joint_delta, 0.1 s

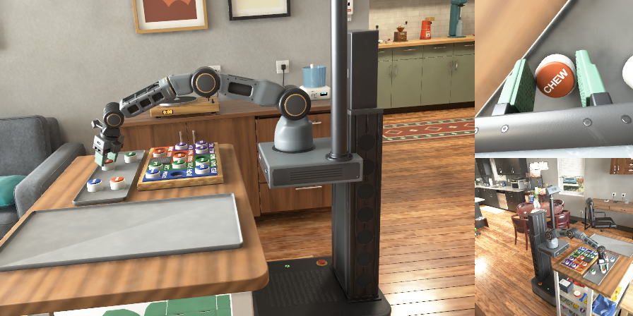R joints -1 65 46 -20 50 -132, 749 -43 840, 34 -26 -91, -61 -79 0, 47. Torso joints 440. Base. Camera 337 1562 1291, -4 -96 -29, -100 6 -7

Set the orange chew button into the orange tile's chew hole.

R500501498500501500488 B500500500
